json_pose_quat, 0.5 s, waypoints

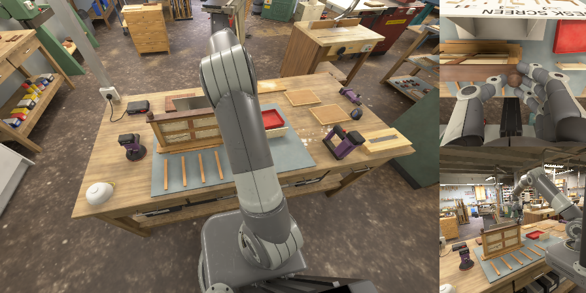R 687 -5 298, -1 0 -100, -4 -100 0, 26, tips 0 -22 175, 30 16 176, 0 28 178, -30 14 176. Base. Head -11 53. Camera 12 143 846, 59 -11 -80, -19 -98 0
{"arm": {"position": [0.687, -0.005, 0.298], "rotation": [0.001, 1.000, -0.019, -0.004], "gripper": 0.026, "thumb": [0.000, -0.022, 0.175], "index": [0.030, 0.016, 0.176], "middle": [0.000, 0.028, 0.178], "ring": [-0.030, 0.014, 0.176]}, "base": [0.000, 0.000, 0.000], "head": [-0.190, 0.930]}

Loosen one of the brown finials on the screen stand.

{"arm": {"position": [0.686, -0.007, 0.299], "rotation": [-0.001, 0.866, 0.500, 0.001], "gripper": 0.012, "thumb": [0.000, -0.014, 0.173], "index": [0.030, 0.018, 0.177], "middle": [0.000, 0.016, 0.176], "ring": [-0.030, 0.016, 0.177]}, "base": [0.000, 0.000, -0.001]}
